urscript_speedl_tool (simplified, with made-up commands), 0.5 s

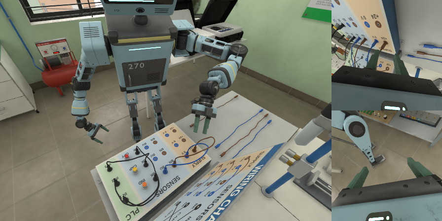R -478 1031 767, 68 73 -6, -15 5 -99, 110. L 181 562 461, -18 73 -66, 94 33 12, 41. Base. Camera 1512, 2 69 73, 100 -3 0

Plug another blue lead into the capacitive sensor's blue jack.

right: speedl(in_tool([0.000, 0.000, 0.000, 0.00, 0.00, 0.00]), a=5)
right: rq_move(0)
left: speedl(in_tool([-0.014, 0.072, -0.021, 0.18, 0.21, -1.23]), a=5)
left: rq_move(161)
set_base([0.000, 0.000, 0.000])
